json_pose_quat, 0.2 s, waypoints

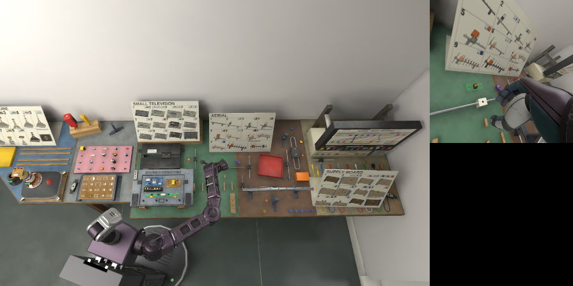R 635 -306 881, -1 -1 -100, 87 -49 0, 25, tips 13 20 104, 20 58 106, 5 59 105, -8 34 55, -18 33 50. Base. Camera 54 -443 2472, 42 13 -90, 32 -95 1
{"arm": {"position": [0.635, -0.306, 0.881], "rotation": [0.003, 0.863, 0.505, -0.007], "gripper": 0.025, "thumb": [0.013, 0.020, 0.104], "index": [0.020, 0.058, 0.106], "middle": [0.005, 0.059, 0.105], "ring": [-0.008, 0.034, 0.055], "little": [-0.018, 0.033, 0.050]}, "base": [0.000, 0.000, 0.000]}

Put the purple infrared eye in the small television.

{"arm": {"position": [0.634, -0.307, 0.882], "rotation": [0.001, 0.861, 0.509, -0.007], "gripper": 0.024, "thumb": [0.013, 0.021, 0.105], "middle": [0.005, 0.057, 0.104], "ring": [-0.009, 0.033, 0.055], "little": [-0.018, 0.032, 0.049]}, "base": [0.046, -0.032, -0.002]}
